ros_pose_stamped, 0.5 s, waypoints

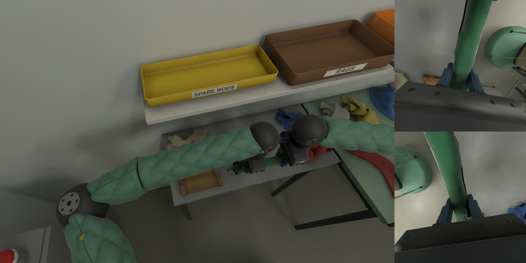R 625 -143 91, 0 0 -100, 100 -3 0, 34. L 629 -7 93, 0 0 -100, -100 3 0, 34. Base. Camera 417 211 748, 52 -9 -85, -21 -98 -3
right_pose: {position: {x: 0.6247, y: -0.1428, z: 0.0912}, orientation: {x: 0.718, y: 0.696, z: 0.001, w: 0.000}}
right_gripper: {position: 0.0342}
left_pose: {position: {x: 0.6290, y: -0.0067, z: 0.0926}, orientation: {x: 0.696, y: -0.718, z: -0.002, w: 0.001}}
left_gripper: {position: 0.0336}
base: {forward: 0.0000, left: 0.0000, turn_left: 0.000}

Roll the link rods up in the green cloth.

right_pose: {position: {x: 0.6253, y: -0.1430, z: 0.1427}, orientation: {x: 0.720, y: 0.694, z: 0.001, w: -0.001}}
right_gripper: {position: 0.0324}
left_pose: {position: {x: 0.6293, y: -0.0068, z: 0.1438}, orientation: {x: 0.696, y: -0.718, z: -0.002, w: 0.001}}
left_gripper: {position: 0.0321}
base: {forward: -0.0001, left: 0.0000, turn_left: 0.000}
